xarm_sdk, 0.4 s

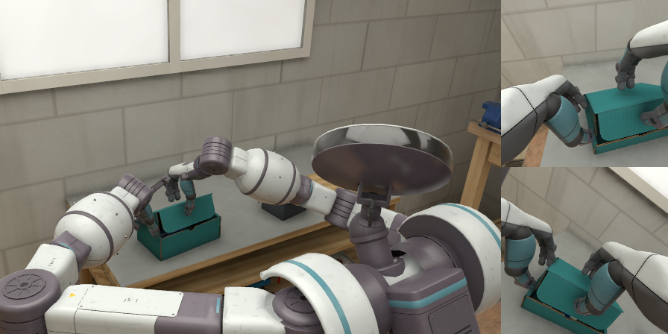R 825 75 964, 12 2 -99, 99 11 12, 59, tips 21 16 153, 30 95 154, 6 96 154. L 818 187 916, 5 -42 -91, -98 -19 3, 52, tips 21 -22 153, 30 -94 155, 6 -94 154. Base. Camera -423 693 1784, 73 -51 -45, -55 -83 5
right.set_servo_cartesian([824.9, 74.5, 963.9, 173.1, -0.5, 96.2])
right.set_gripper_position(422)
right.move_thumb(21.2, 16.2, 153.0)
right.move_index(29.5, 95.3, 154.2)
right.move_middle(5.9, 95.8, 154.3)
left.set_servo_cartesian([817.9, 186.7, 916.1, 177.9, -24.8, -77.9])
left.set_gripper_position(369)
left.move_thumb(20.5, -21.9, 152.9)
left.move_index(30.2, -93.9, 154.7)
left.move_middle(5.9, -94.1, 154.3)
base.move(0.0, 0.0, 0.0)

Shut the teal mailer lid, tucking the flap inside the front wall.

right.set_servo_cartesian([828.0, 75.2, 961.0, 172.7, -0.5, 96.2])
right.set_gripper_position(295)
right.move_thumb(22.1, 27.1, 152.1)
right.move_index(29.5, 95.1, 154.4)
right.move_middle(5.9, 95.3, 154.7)
left.set_servo_cartesian([818.3, 186.2, 905.7, 178.2, -24.4, -78.1])
left.set_gripper_position(389)
left.move_thumb(17.5, -19.8, 152.9)
left.move_index(30.1, -94.1, 154.9)
left.move_middle(5.9, -94.2, 154.2)
